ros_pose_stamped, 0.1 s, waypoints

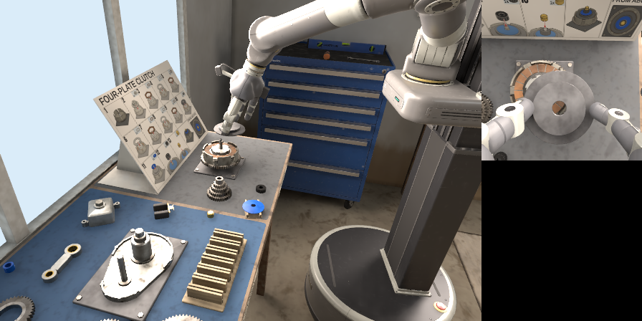R 653 125 143, 33 -9 -94, -20 -98 2, 69, tips 0 -47 176, 30 102 174, 0 45 178, -30 94 177. Camera 548 1079 570, 6 -86 -51, -99 -10 4
pose: {position: {x: 0.6532, y: 0.1247, z: 0.1430}, orientation: {x: 0.980, y: -0.099, z: 0.171, w: 0.026}}
gripper: {position: 0.0685}
thumb: {thumb_x: 0.0000, thumb_y: -0.0467, thumb_z: 0.1758}
index: {index_x: 0.0303, index_y: 0.1019, index_z: 0.1739}
middle: {middle_x: 0.0000, middle_y: 0.0452, middle_z: 0.1783}
ring: {ring_x: -0.0303, ring_y: 0.0940, ring_z: 0.1766}

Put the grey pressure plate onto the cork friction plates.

pose: {position: {x: 0.6711, y: 0.1470, z: 0.1347}, orientation: {x: 0.981, y: -0.086, z: 0.173, w: 0.024}}
gripper: {position: 0.0544}
thumb: {thumb_x: 0.0000, thumb_y: -0.0361, thumb_z: 0.1742}
index: {index_x: 0.0303, index_y: 0.1022, index_z: 0.1733}
middle: {middle_x: 0.0000, middle_y: 0.0242, middle_z: 0.1740}
ring: {ring_x: -0.0303, ring_y: 0.0942, ring_z: 0.1768}
